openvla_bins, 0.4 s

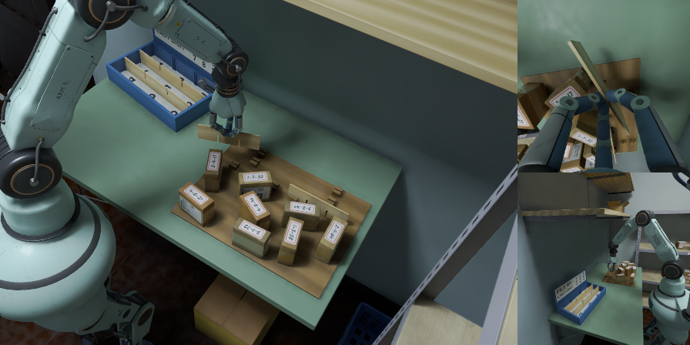R -86 -114 1260, -6 61 79, 94 -23 25, 0, tips 0 -6 145, 9 6 146, -6 3 145. Base. Camera 1047, 8 -63 -78

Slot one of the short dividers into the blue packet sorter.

75 95 146 133 93 87 12 128 128 128 128 128 128 128 128 128 128 128 128
